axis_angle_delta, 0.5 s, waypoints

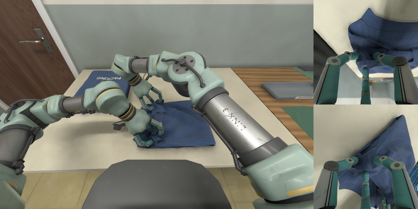R 551 13 851, 0 -51 -86, -86 -43 26, 42, tips 0 -30 146, 25 14 147, -25 14 147. L 366 15 851, 0 -51 -86, 87 43 -25, 42, tips 0 30 146, 25 -14 146, -25 -14 146. Base. Head 0 45. Camera 108 2 1286, 70 0 -71, 0 -100 0

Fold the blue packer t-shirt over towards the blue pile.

right position: -0.1 -0.9 3.6; rotation: 1.00 0.00 0.01 16.8; gripper: 4.0; thumb: 0.0 0.1 0.0; index: 0.0 0.0 0.0; middle: 0.1 -0.1 0.0
left position: 0.1 -1.1 3.5; rotation: 1.00 -0.01 0.02 16.9; gripper: 4.1; thumb: 0.0 -0.1 0.0; index: 0.0 0.0 0.1; middle: 0.0 0.0 0.0
base: 0.0 0.0 0.0
head: -0.2 0.0
